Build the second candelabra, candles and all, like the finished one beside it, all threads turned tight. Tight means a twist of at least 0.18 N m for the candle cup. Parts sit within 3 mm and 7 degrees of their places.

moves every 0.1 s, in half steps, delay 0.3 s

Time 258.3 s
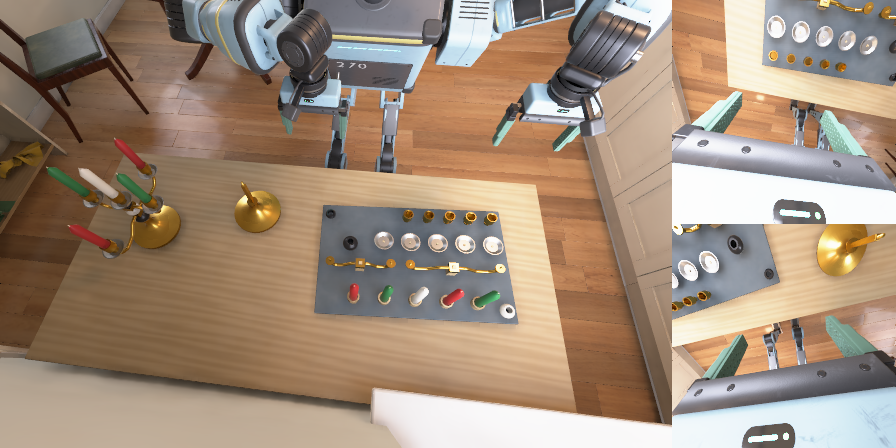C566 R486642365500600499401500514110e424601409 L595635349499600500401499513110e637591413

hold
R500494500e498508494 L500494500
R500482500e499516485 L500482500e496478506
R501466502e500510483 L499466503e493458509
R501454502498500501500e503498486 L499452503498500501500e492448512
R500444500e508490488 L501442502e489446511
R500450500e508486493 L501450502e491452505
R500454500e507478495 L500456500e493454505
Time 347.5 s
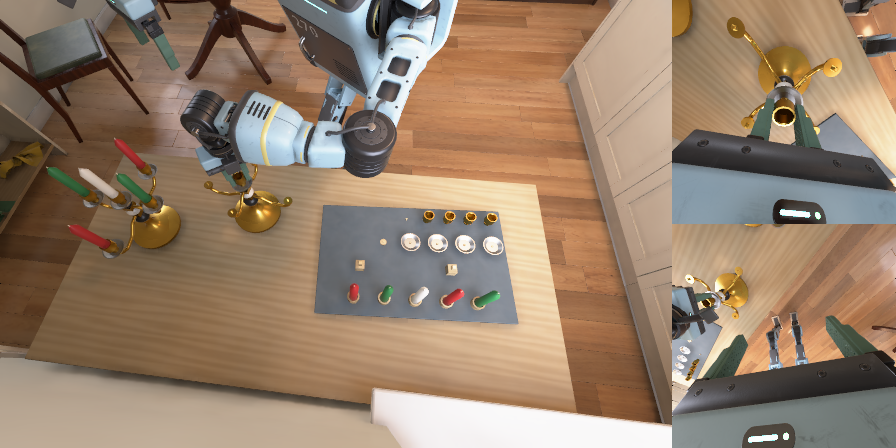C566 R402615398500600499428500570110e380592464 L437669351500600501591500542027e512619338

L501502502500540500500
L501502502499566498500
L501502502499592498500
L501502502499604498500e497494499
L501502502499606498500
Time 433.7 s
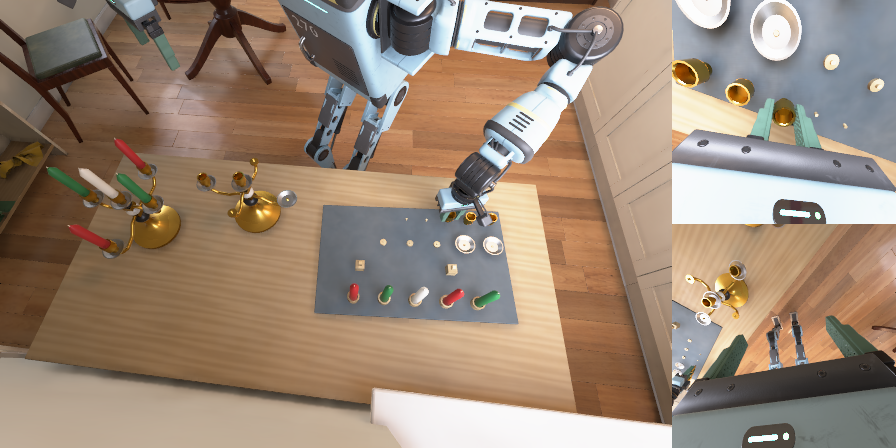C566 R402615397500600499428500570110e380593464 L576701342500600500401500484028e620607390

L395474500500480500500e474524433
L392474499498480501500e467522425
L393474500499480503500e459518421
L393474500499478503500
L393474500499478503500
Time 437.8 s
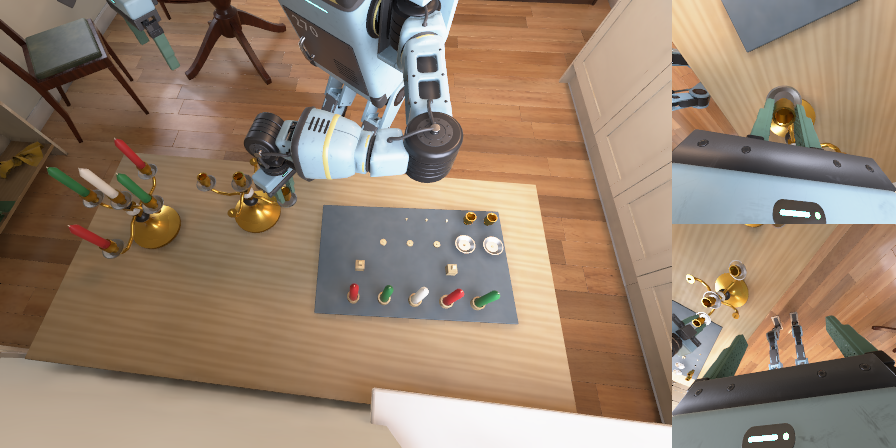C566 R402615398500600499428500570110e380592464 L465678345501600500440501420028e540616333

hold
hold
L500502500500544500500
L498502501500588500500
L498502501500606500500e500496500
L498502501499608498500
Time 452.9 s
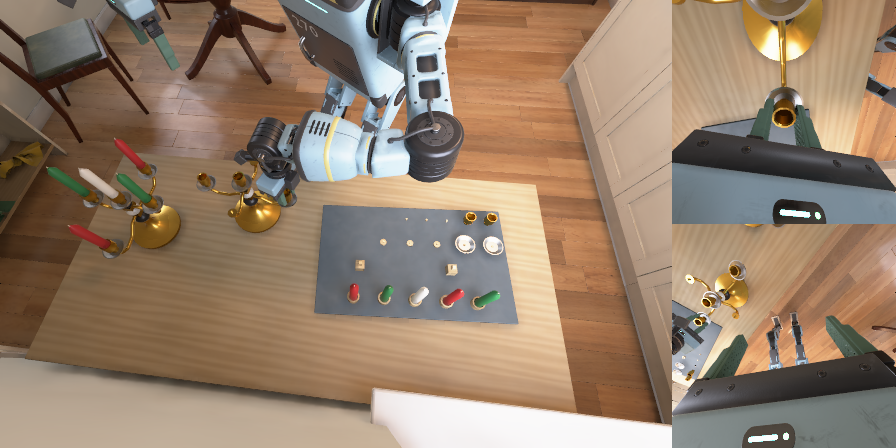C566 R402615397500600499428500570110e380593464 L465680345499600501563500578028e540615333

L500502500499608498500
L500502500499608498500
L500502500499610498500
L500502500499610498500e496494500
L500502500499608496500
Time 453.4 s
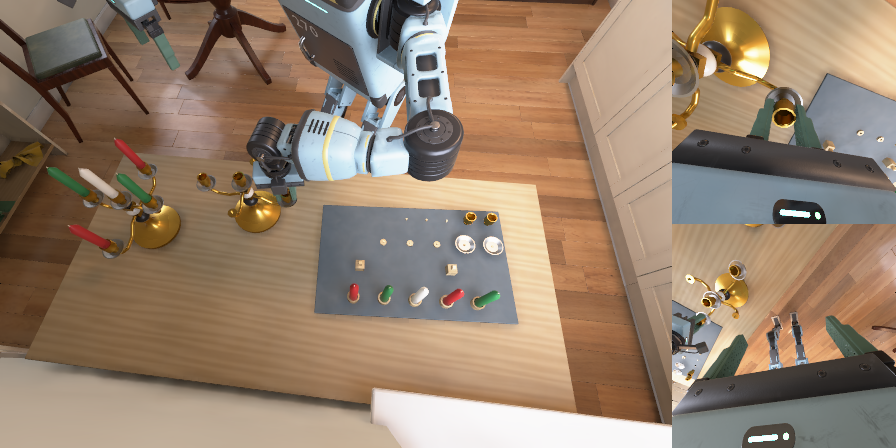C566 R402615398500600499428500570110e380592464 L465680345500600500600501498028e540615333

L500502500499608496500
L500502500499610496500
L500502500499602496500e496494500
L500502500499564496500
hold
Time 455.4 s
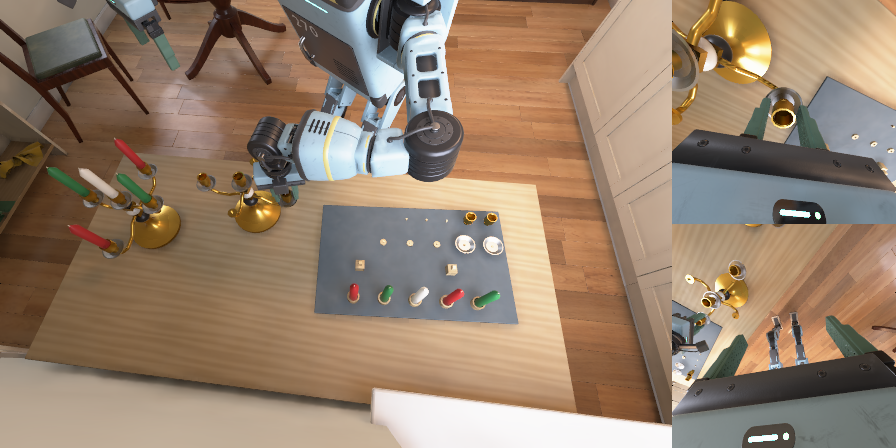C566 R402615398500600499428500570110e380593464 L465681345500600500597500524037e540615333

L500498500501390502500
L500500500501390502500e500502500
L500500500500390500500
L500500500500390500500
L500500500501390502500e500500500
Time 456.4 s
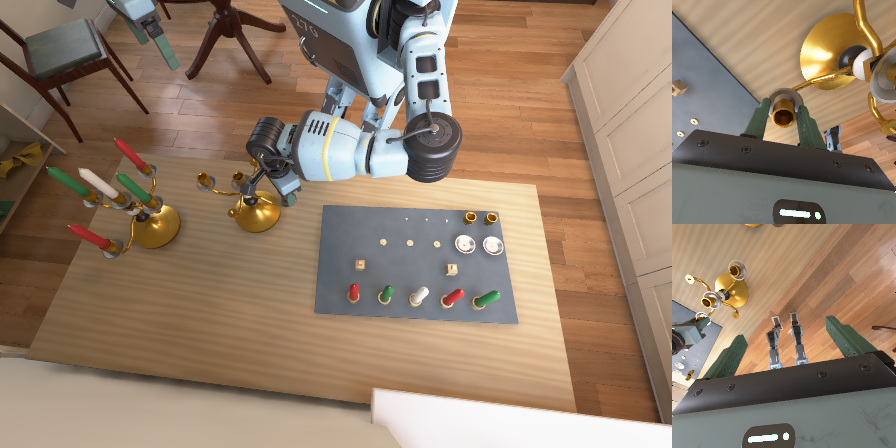C566 R402615397500600499428500570110e380593463 L465681345500600499425501566037e540617333

L500500500501398502500e502502499
L502500499501436502500
L500500500500476500500
hold
hold
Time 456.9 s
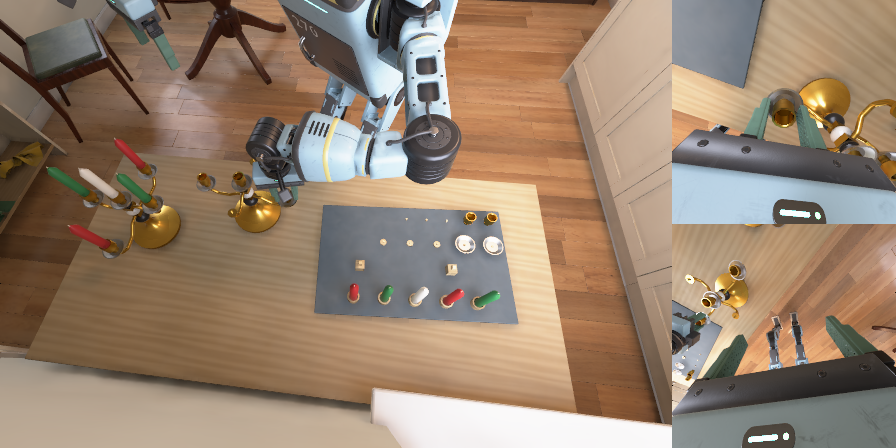C566 R402615397500600499428500570110e380593463 L465681345500600500403500475037e540617333

L500500500500546500481
L500500500500592500500
L500500500499610498500e500494500
L500500500499610498500
L500500500499610498500
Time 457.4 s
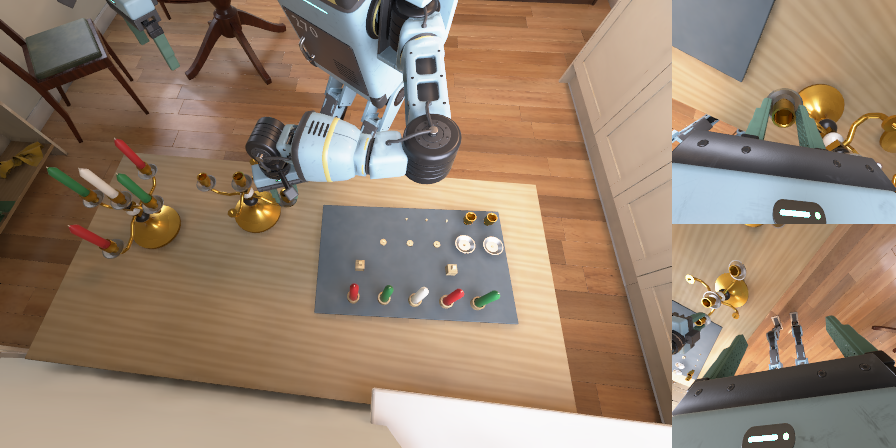C566 R402615397500600499428500570110e380593463 L465681345500600500401501483028e540617333

L500500500499612498500e500494500
L500502500499612496500
L500502500499610496500
L500502500499610496500
L500502500497610497500e496494500
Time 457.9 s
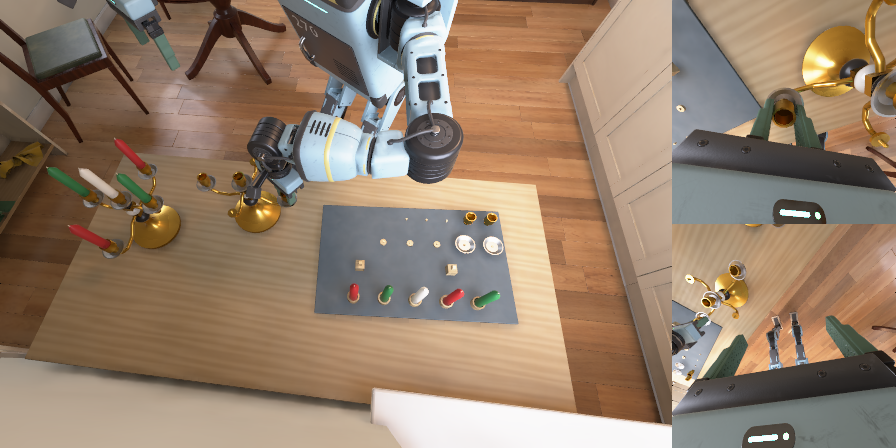C566 R402615397500600499428500570110e380593463 L465681345499600500435499576028e540616333

L500502500497612497500
L500502500497612499500
L500502500497610499500
L500502500499610498500e500494500
L500502500499612498500
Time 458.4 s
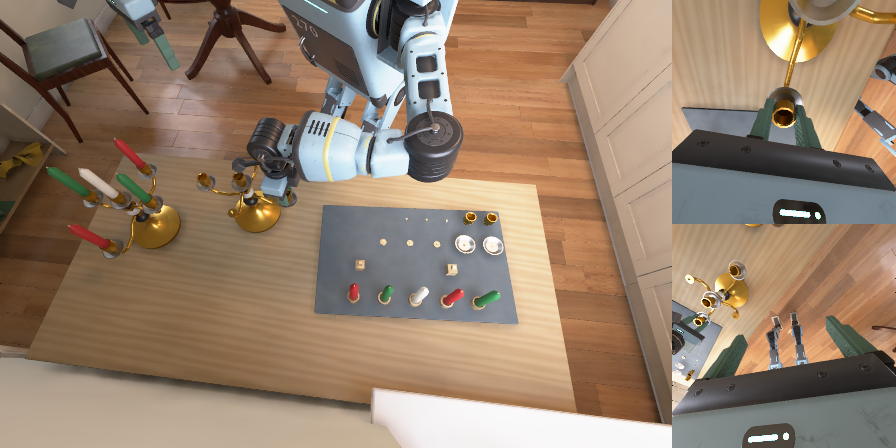C566 R402615397500600499428500570110e380593463 L465681345500600501532499595028e540615333

L500502500499612498500
L501502502499610498500e502496499
L500500500500500500500
hold
hold
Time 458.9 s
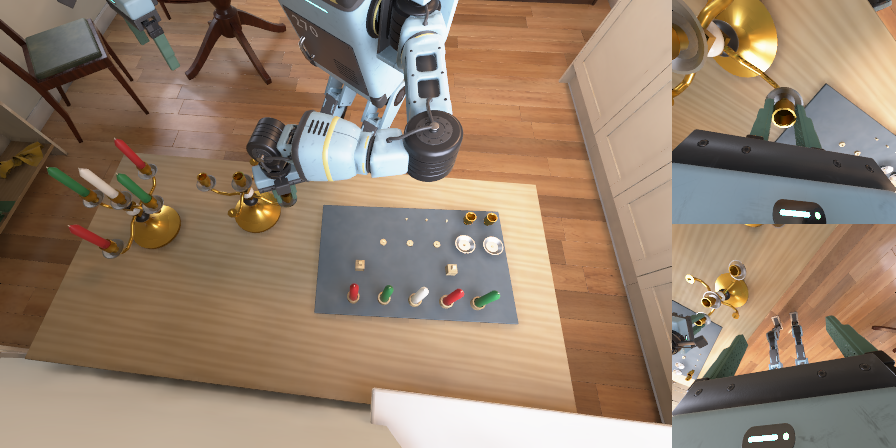C566 R402615398500600499428500570110e380593464 L465681345500600501599500511029e540615333

hold
hold
L499500498500502500500
L499500498500514500500
L499500498500530500500
L500500500500538500500
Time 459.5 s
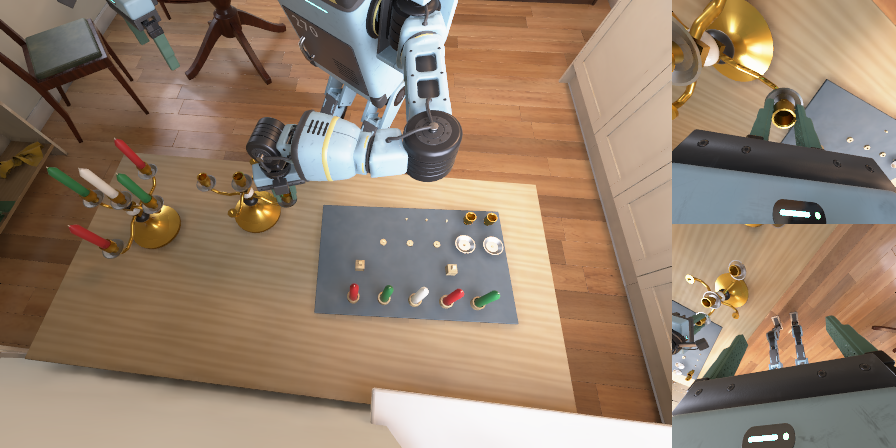C566 R402615398500600499428500570110e380592464 L465681345500600500598500520028e540615333

L500500500500536500500
L500500500500522500500
hold
hold
hold
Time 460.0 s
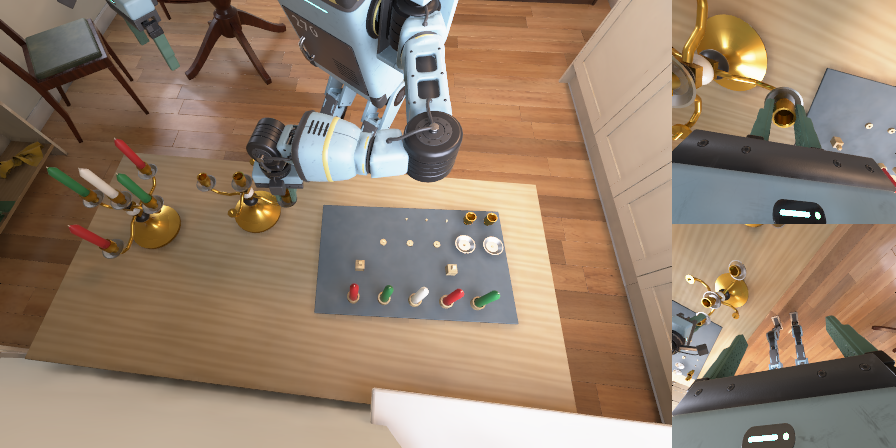C566 R402615397500600499428500570110e380593463 L465681345500600500600500494028e540615333

hold
L500500500500518500500
L500500500500530500500
L500500500500522500500
L500500500500510500500
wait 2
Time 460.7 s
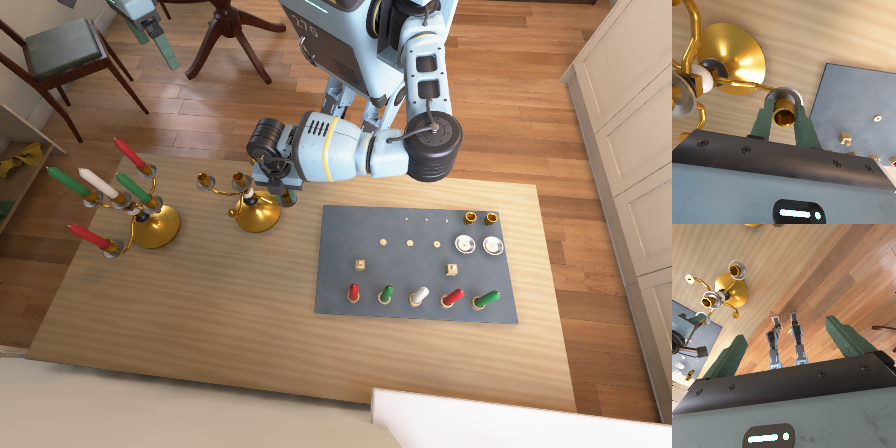C566 R402615397500600499428500570110e380593464 L465681345500600500599500483028e540615333

hold
L501500502500502500512
hold
hold
hold
hold
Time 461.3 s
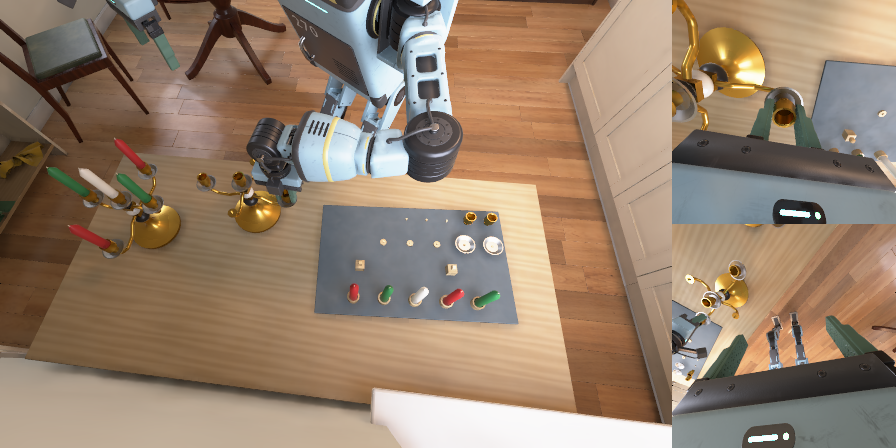C566 R402615397500600499428500570110e380593464 L465681345500600500598500480034e540615333

hold
L500486500
L502468499
L504446499500492500500
L510432498500482500500e515466501
L532434494500472500500e533466502
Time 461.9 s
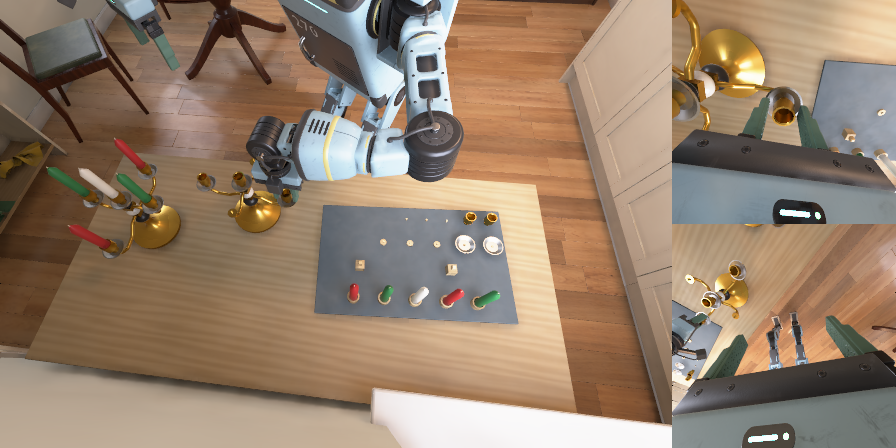C566 R402615397500600499428500570110e380593464 L465677345500600500598500479040e540614333

L556454489500466500500e555480504
L580488484500466500500e583500509
L595514480500468500526e596508516
L602530480500468500500
L602536480502468499500
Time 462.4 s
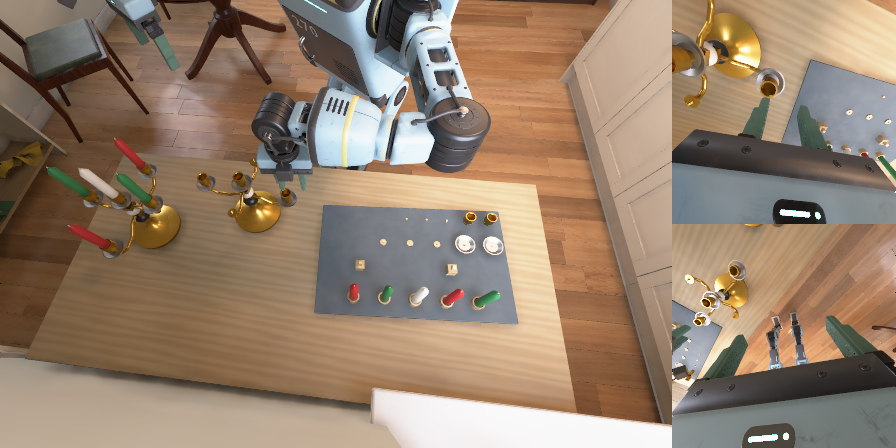C566 R402615398500600499428500570110e380593464 L476665343499600500600501504040e553609334

L600536481502470499500
L600536481499470498500
L602536480499470498500
L602534480500470500500
L602534480500470500500
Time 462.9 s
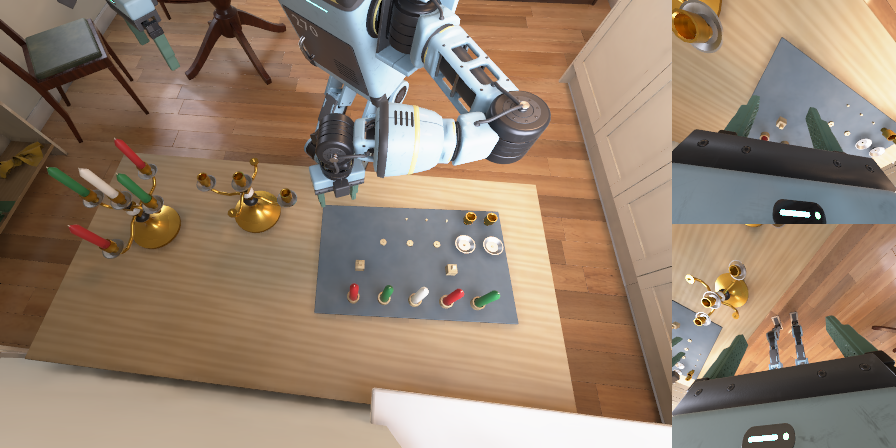C566 R402615397500600499428500570110e380592464 L504674337500600500594500534066e580613343

L600536481500470500500
L600536481500472500500
L602534480499472498500e560502562
L602534482499470498500e552504563
L600534481500470500500e545502560
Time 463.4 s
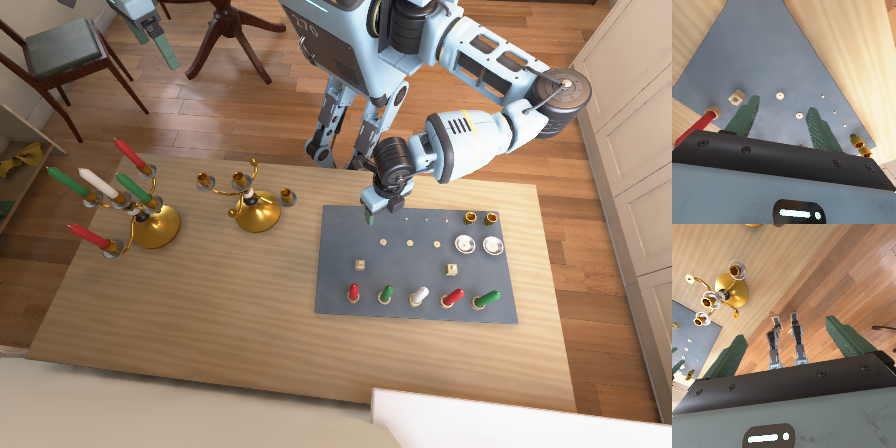C566 R402615397500600499428500570110e380592464 L531683332499600500581501558066e602614359

L600534481500470500500
L600536481500470500500
L601536483500470500500
L598534482500470500500e519502538
L593532481500472500500e513506529
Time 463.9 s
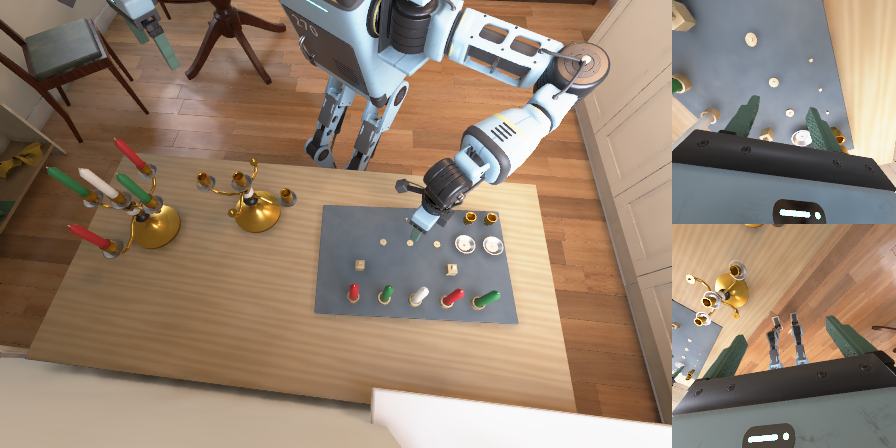C566 R402615398500600499428500570110e380592464 L556692327500600500563500577066e612614372

L584530485500476500500e511502524
L562520489500482500500e508498516
L538512492499488498500
L518506495
hold
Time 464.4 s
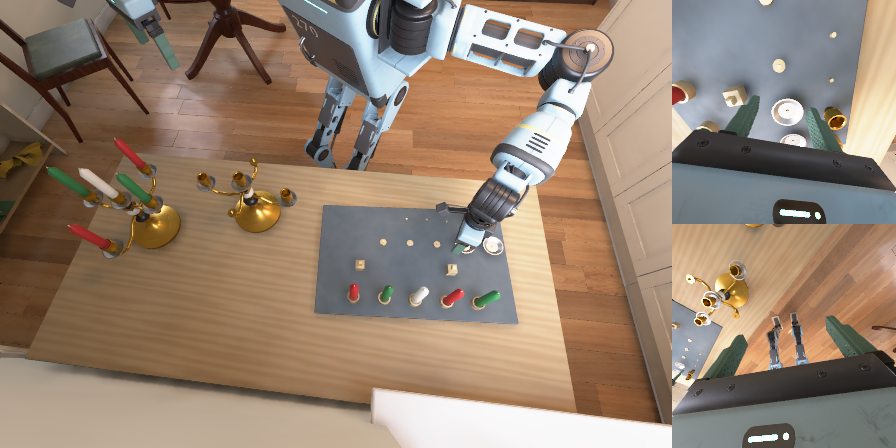C566 R402614397499600499428500570110e380592463 L581700322499600500542500591066e617614382

hold
hold
hold
L503510503
L507522506
L508530505
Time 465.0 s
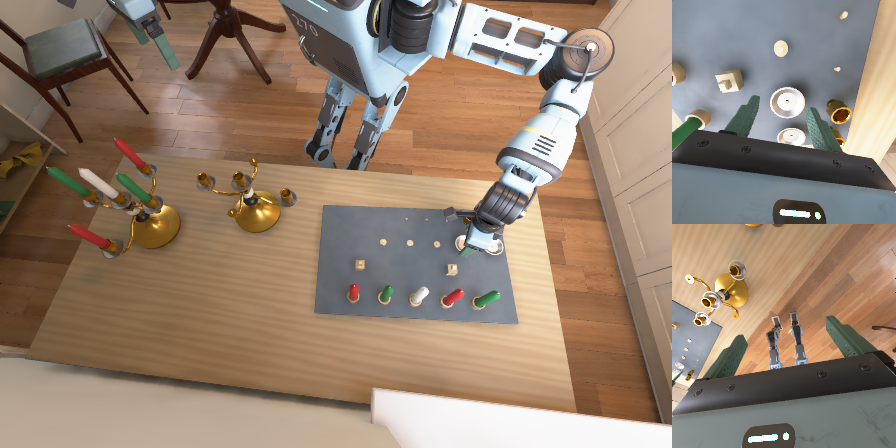C566 R402615398500600499428500570110e380592464 L584701321500600500539500592066e617613382

L506532504
L503524501
L500512500
L500504500
hold
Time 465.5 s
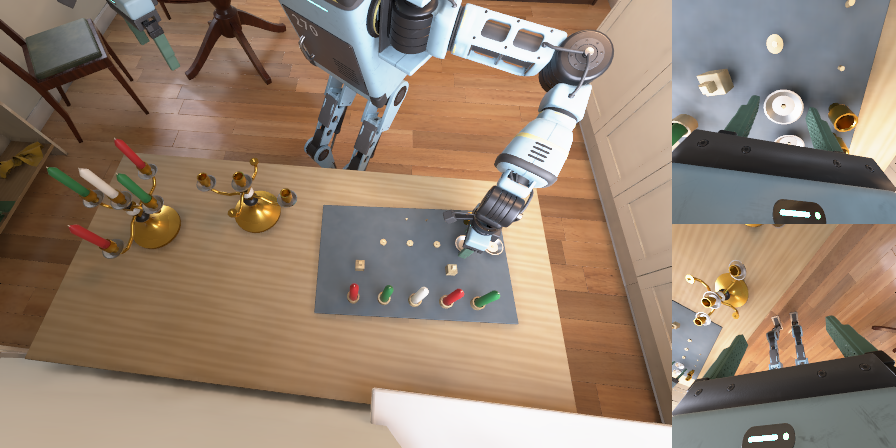C566 R402615397500600499428500570110e380592464 L586708323500600500538500592066e617614381

hold
L500500500500500500483
hold
hold
hold
hold
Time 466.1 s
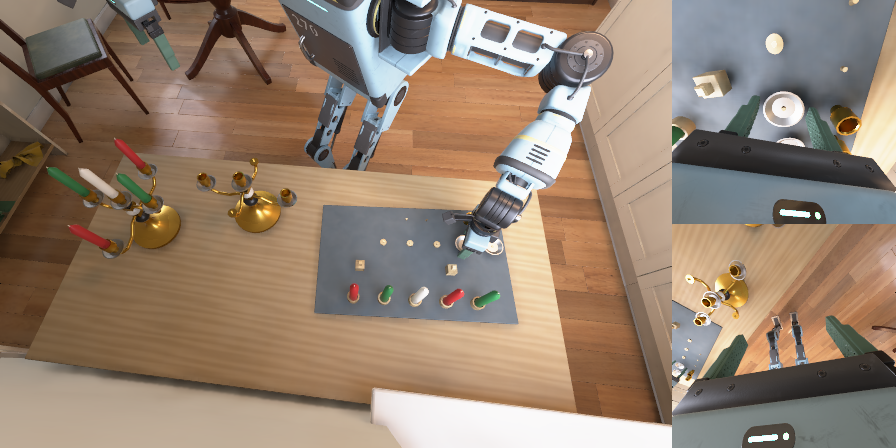C566 R402615397500600499428500570110e380592464 L586709323500600500538500592058e616614380

hold
L500486500500498500500
L498470501500496500500e506504515
L490444502500488500500
L478424500500476500500
L451424500500468500500
L423438502500466500500
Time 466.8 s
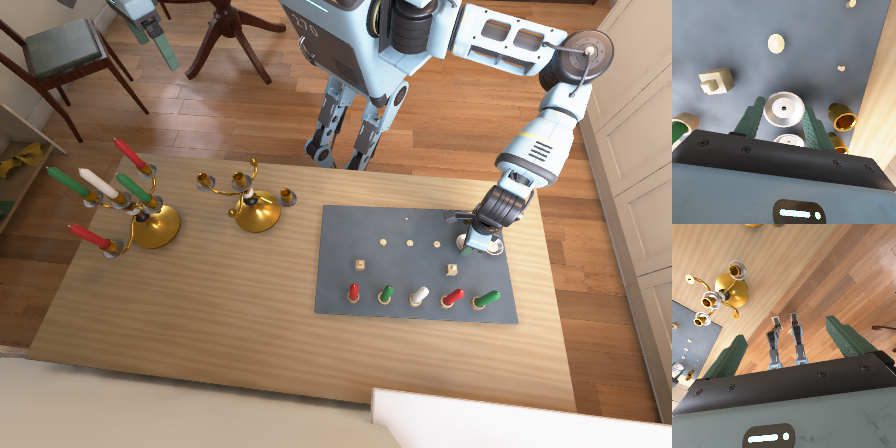C566 R402615397500600500428500570110e380593463 L586705323500600500536500593052e618614383

L404458501500468500500
L396474502500470500500e476512449
L392480503498472501500
L391480501499472503500
L392482503501470502500
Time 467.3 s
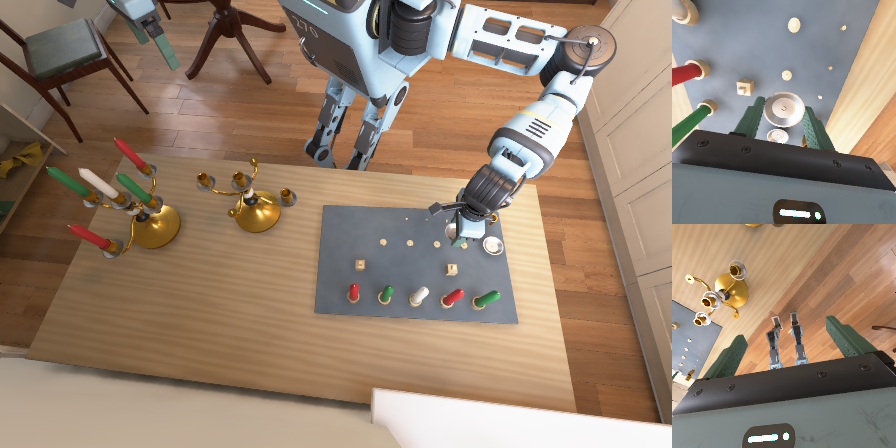C566 R402615398500600499428500570110e380593463 L567688323500600500508500600052e615613377

L391482501501470502500
L391482501498472501500
L392480503498472501500
L392480503499470503500
L391480501501470502500
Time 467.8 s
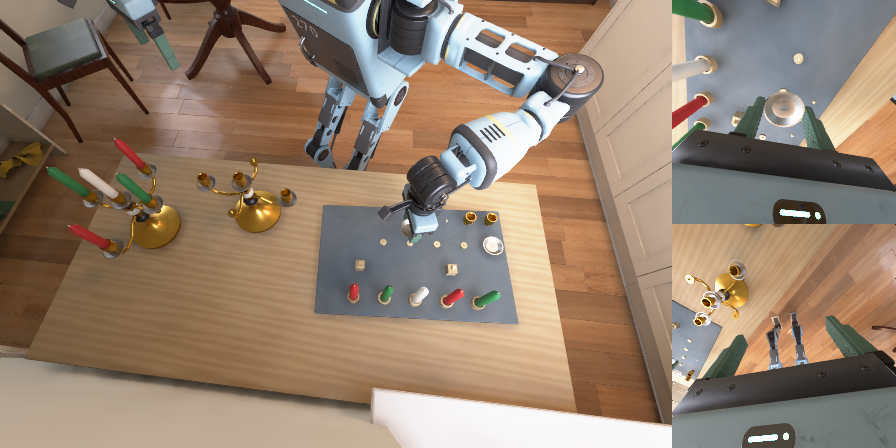C566 R402615397500600499428500570110e380593463 L538683324500600500481500598052e601614359

L392482503501470502500e412496439
L392482503499472503500e408488445
L392480503498472501500
L392482503500472500500
L389480502501470502500
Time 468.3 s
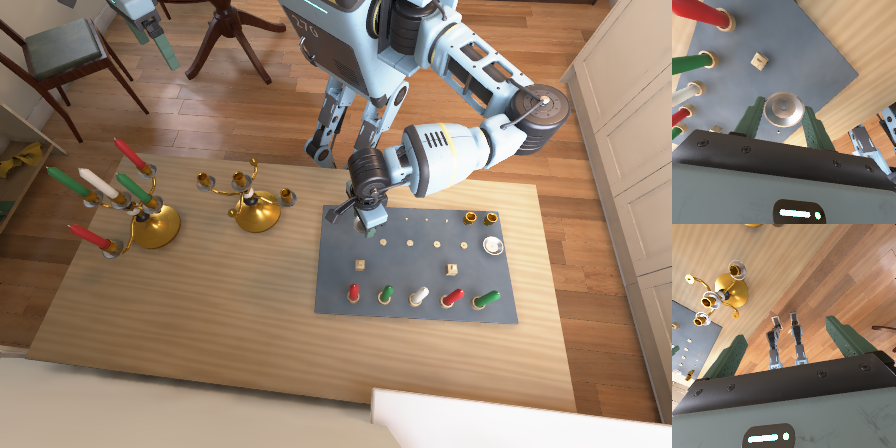C566 R402615397499600499428500570110e380592464 L511678325500600500458500591052e584614345

L392482503501470502500
L393480505499472503500
L394480504498472501500
L394480502498472501500e393488494
L392482503501472502500e396486502
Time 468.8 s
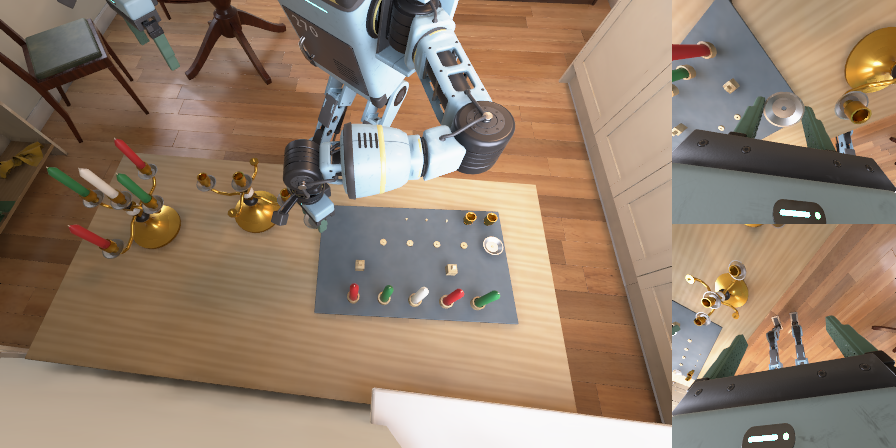C566 R402615397500600499428500570110e380592464 L479673326500600500433500574052e551612334

L392482503501472502500
L394482502500472500500
L398482503498472501500
L410484505498476501500
L433488504499482503500
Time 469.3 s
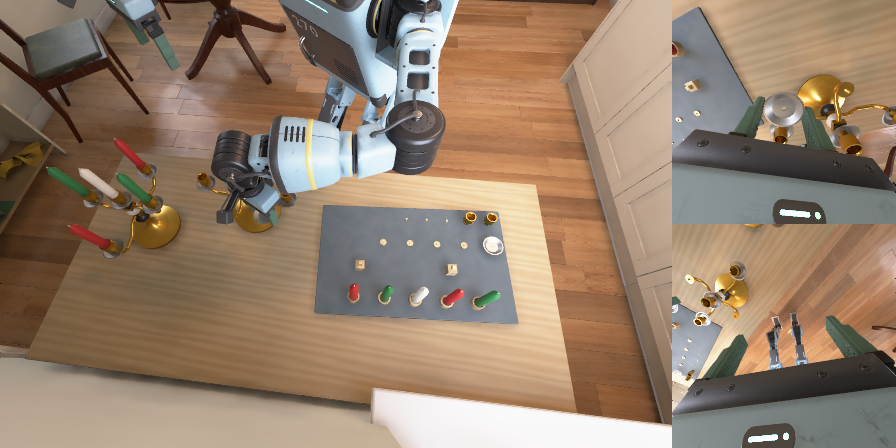C566 R402615397500600499428500570110e380592464 L449667326501600500416500554052e522610335

L460492501501490502500
L482496498500496500500
hold
hold
hold
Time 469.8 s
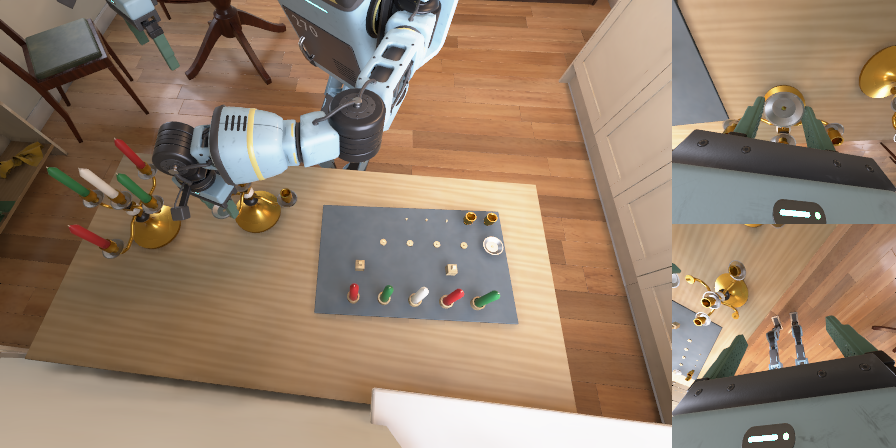C566 R402615398500600499428500570110e380592464 L431664327500600500408500539052e505609341

hold
L503512507
L506522515
L507530519e511508496
L505530518e509506496
L503526514
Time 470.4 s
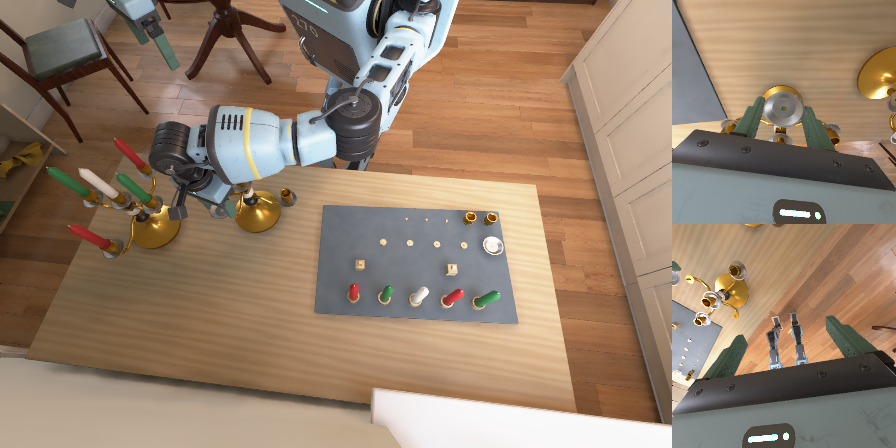C566 R402615398500600499428500570110e380592464 L431666328501600500408501539052e506610340

L502522506
L500514500
L500514500
L498512501
L498510501
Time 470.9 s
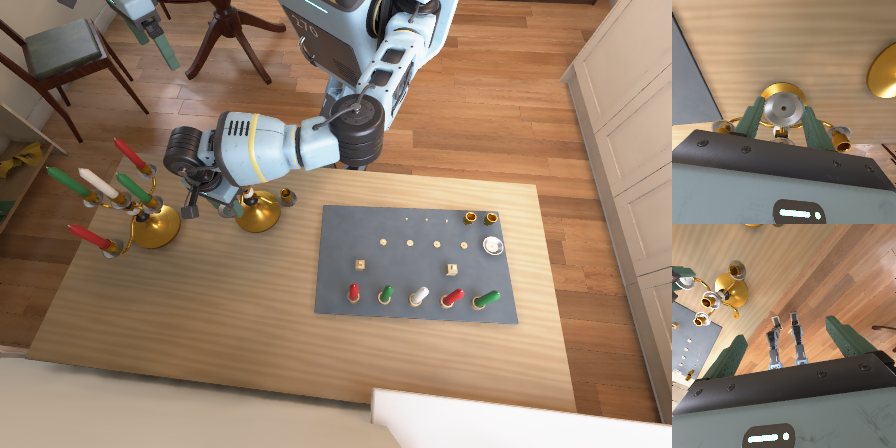C566 R402615398500600499428500570110e380592464 L432672331501600500408501539052e508612340

L500506500
hold
hold
hold
L500500500500500500513
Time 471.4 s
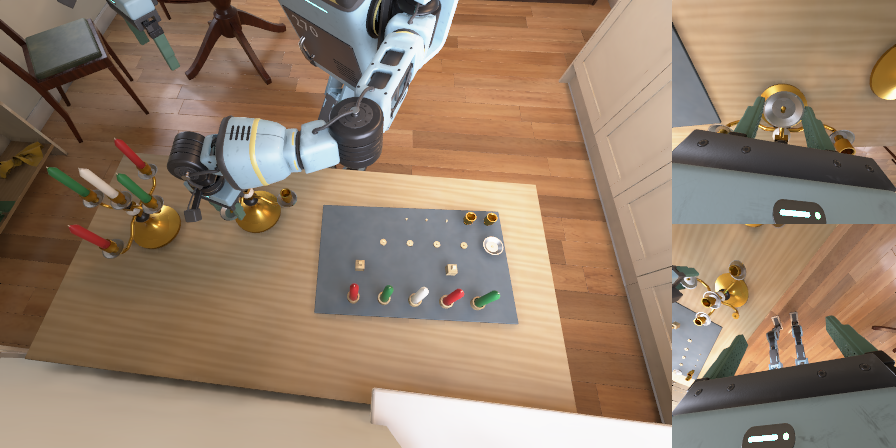C566 R402615397500600499428500570110e380592464 L432675331501600500408501539052e507614340

hold
hold
hold
hold
hold
L500486500
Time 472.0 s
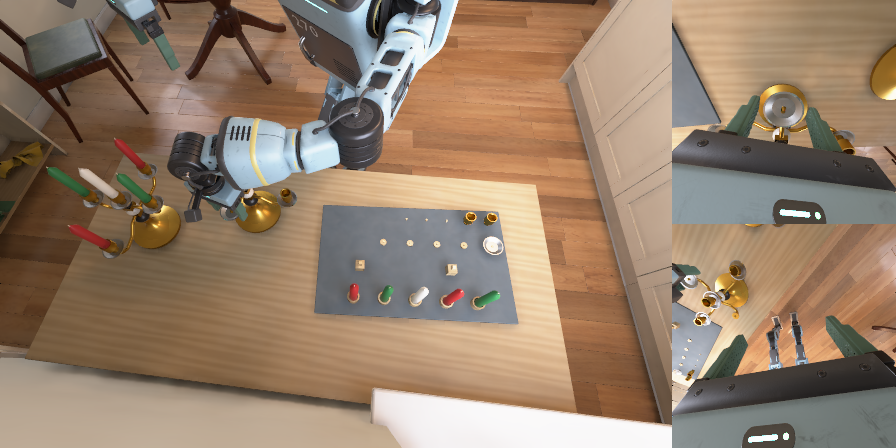C566 R402615397500600499428500570110e380592464 L432675331501600500408501539065e507614340

L502468499500498500500
L513442501501492502500
L533428502500486500500
L565446503498482501500e565466479
L592480505500482500478
L607508504500484500500
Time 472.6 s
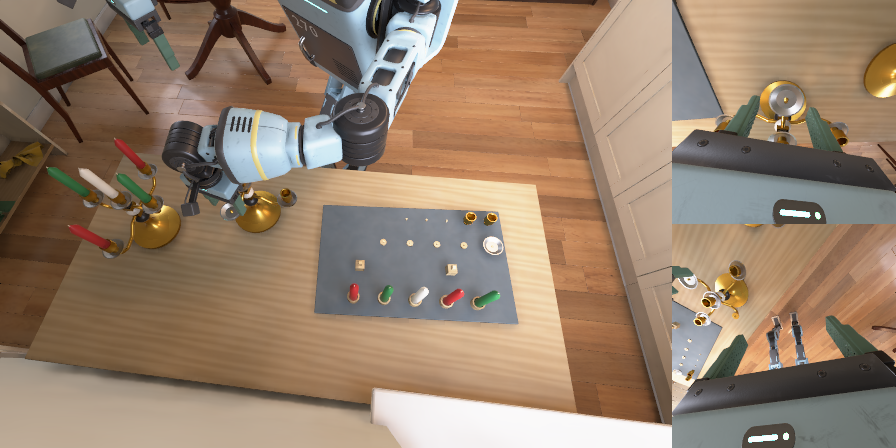C566 R402615398500600499428500570110e380593464 L434666331500600500406500535065e509611339

L608522503500484500500
L609526505500486500500
L607528506502486499500
L607528506502486499500
L607526506499486498500e602506514
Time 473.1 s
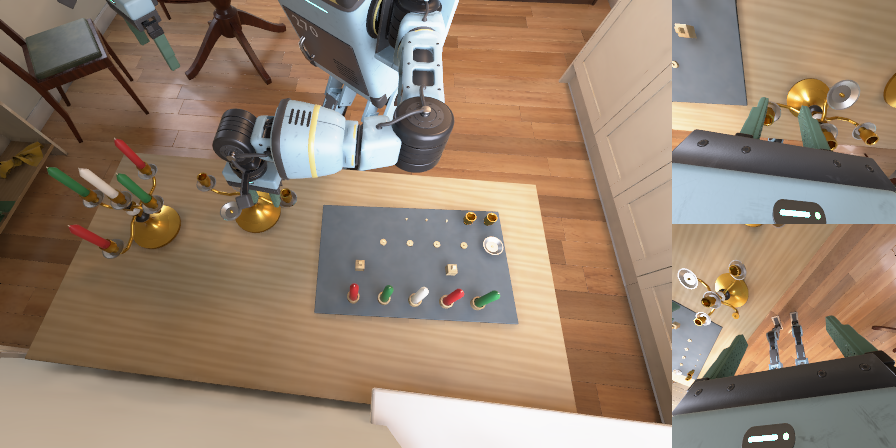C566 R402615397500600499428500570110e380593464 L460664333500600499402500520043e533608333

L607526506499486498500
L607526506500486500500
L609528505502486499500
L607526506502486499500
L607526506500486500500
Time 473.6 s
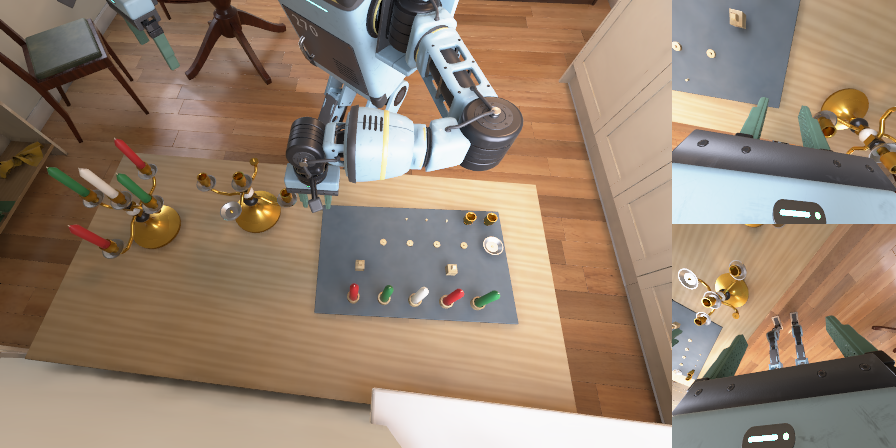C566 R402615398500600499428500570110e380592464 L489671334500600499400500507043e562611336

L608528508499486498500
L607526506501486497500
L607526506502486499500
L607526506500486500500e582504580
L607526506500486500500e569504585
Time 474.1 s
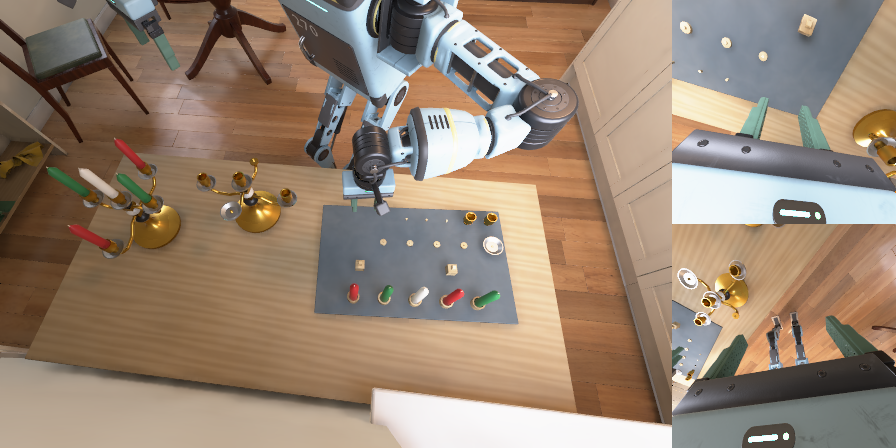C566 R402615398500600499428500570110e380592464 L521679336500600500400500492043e595614353

L605526507500486500500e564498589
L608526508500486500500e553494589
L608526508501486497500e546492585
L608526508501486497500e535494581
L607526506500486500500e528494577
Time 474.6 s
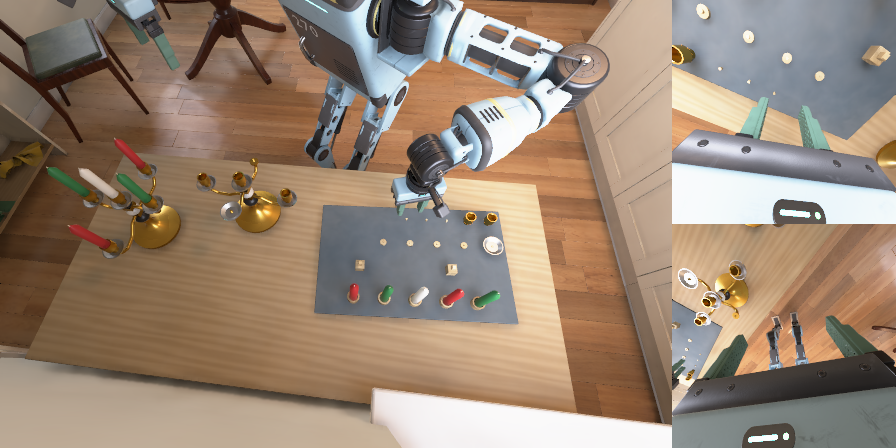C566 R402615398500600499428500570110e380592464 L550686338500600500402500479043e614614376

L605526507500486500500e524494574
L602526508500488500500e515494561
L592522505500488500500e511496551
L568516504500490500500e507500534
L541508501e503500518
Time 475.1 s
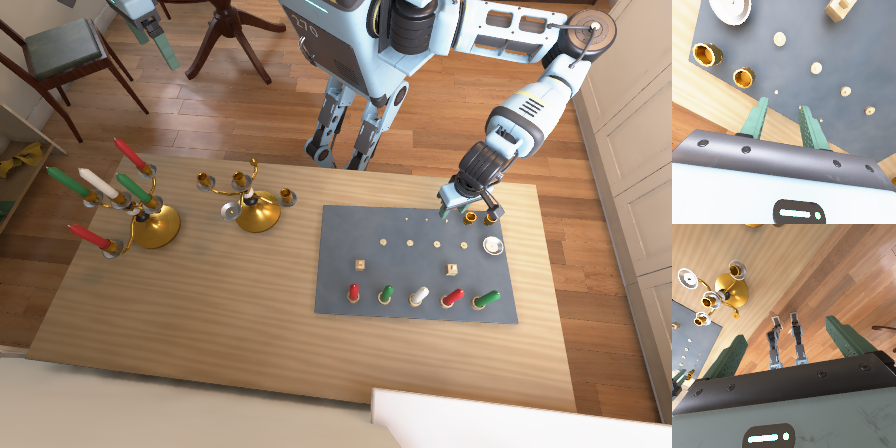C566 R402615398500600499428500570110e380592464 L579693340500600500406500466043e622612397

L518504502501498497500e500502506
L504502500
hold
hold
L500500500
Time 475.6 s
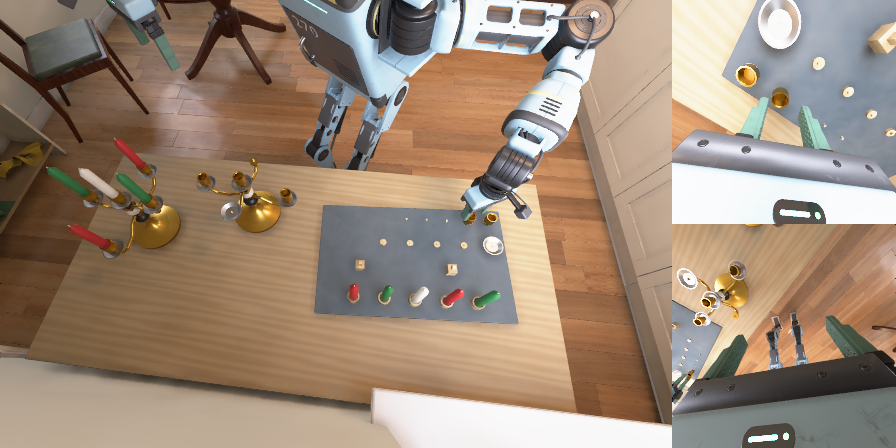C566 R402615397500600499428500570110e380593463 L589696340500600500408501462043e623612402

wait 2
L503508501
L506518504
L508532505
L506542504
L503538503
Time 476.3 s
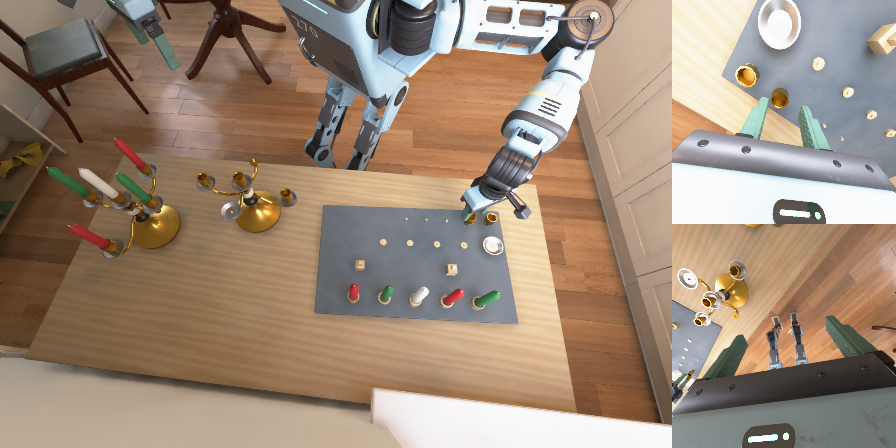C566 R402615398500600499428500570110e380593463 L590697340501600500408501462043e623612402

L500528500
L500516500
L500508500
L500504500
hold
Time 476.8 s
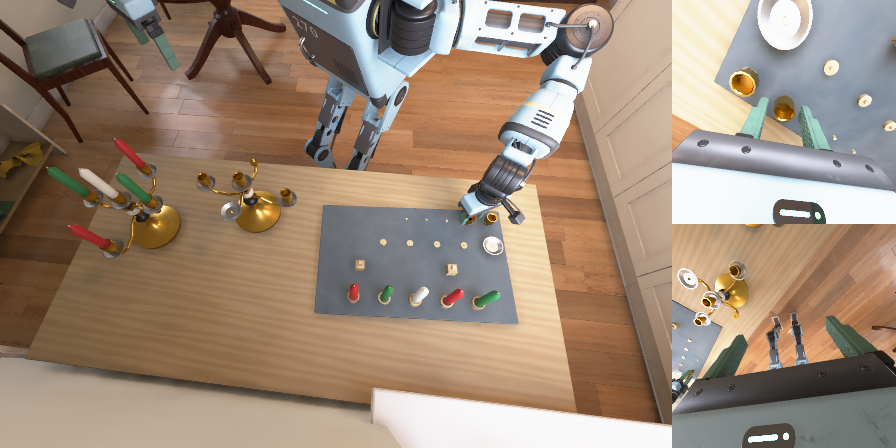C566 R402615397500600499428500570110e380593463 L591706341501600500408501462043e623613399

hold
L500500500500500500474
hold
hold
hold
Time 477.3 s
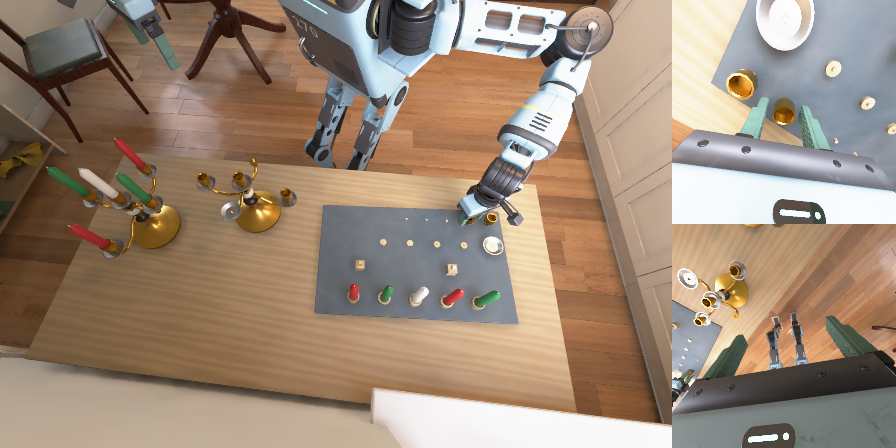C566 R402615397500600499428500570110e380593463 L591707341501600500408501462043e623613399

hold
hold
L500486500e504500511
L498470501e504498516
L487456499498496501500e503490514
L470448499500490500500e500492504
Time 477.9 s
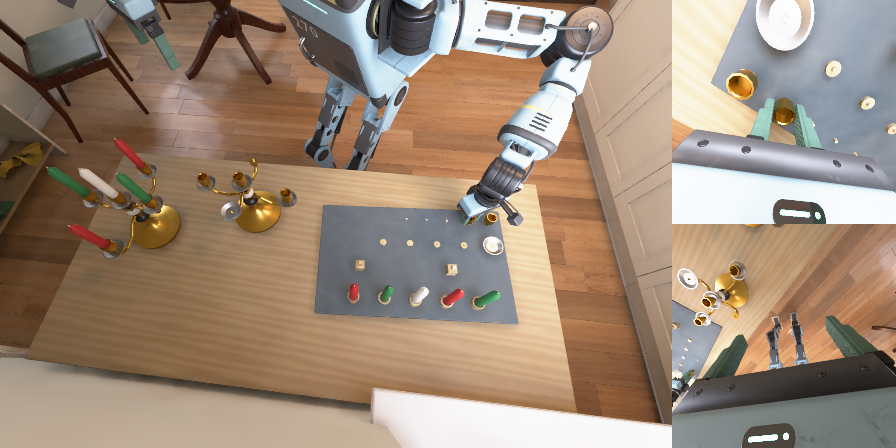C566 R402615397500600499428500570110e380592464 L591707341501600500408501462028e623613400

L436452495500488500500e497496482
L407468493500486500500e491506454
L393474490500484500500e486508437
L394476492500484500500e478510427
L392476492498486501500e472512423
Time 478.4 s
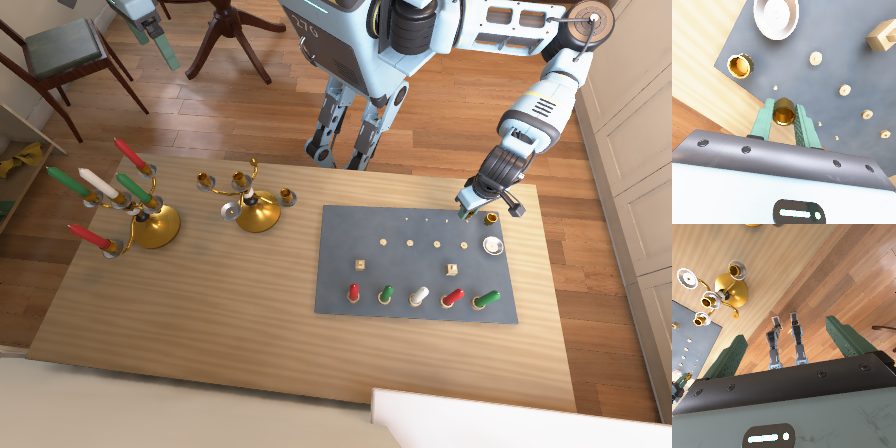C566 R402615398500600499428500570110e380592464 L581695341500600500411500455028e622613397

L392476492499486503500
L392476492499484503500
L392476492501484502500
L392476492500486500500
L392476492498486501500
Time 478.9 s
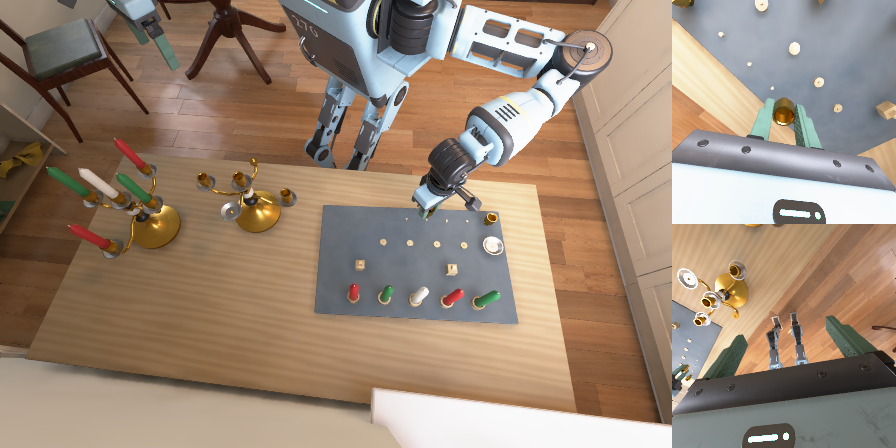C566 R402615398500600499428500570110e380593463 L555689339501600500417500444028e616615380

L392476492499484503500
L392476492501484502500
L394474492500484500500
L392474492498486501500e408484435
L393476494499486503500e401482444
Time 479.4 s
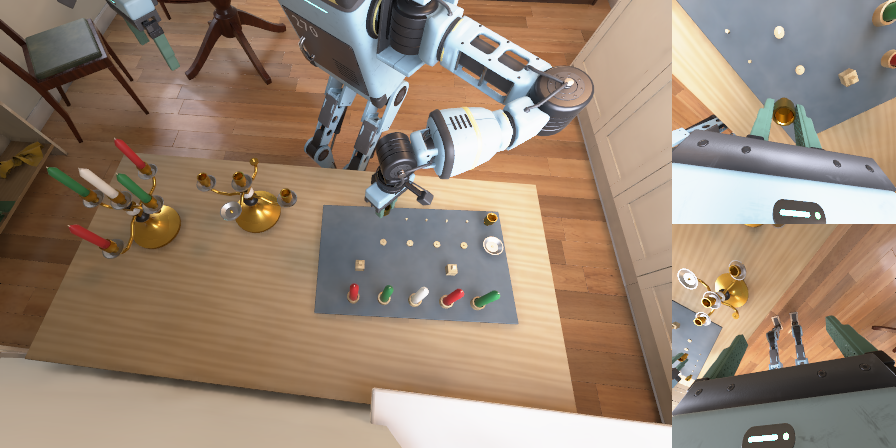C566 R402615397499600499428500570110e380593463 L522682337500600500427500432028e593614351

L393476494501486502500
L395478493501486502500
L395476493500484500500
L393474494500484500500
L393476494499486503500
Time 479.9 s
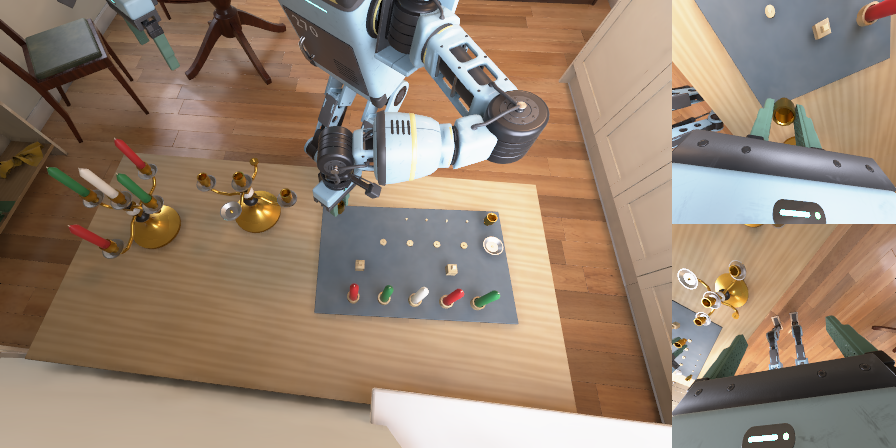C566 R402615398499600499428500570110e380592464 L493675335501600501437501423028e566611337

L393476494499486503500e396486491
L395476493500486500500e394482498
L395474493500486500500e397488505
L395476493499486503500e395490512
L399478494499486503500e402490518
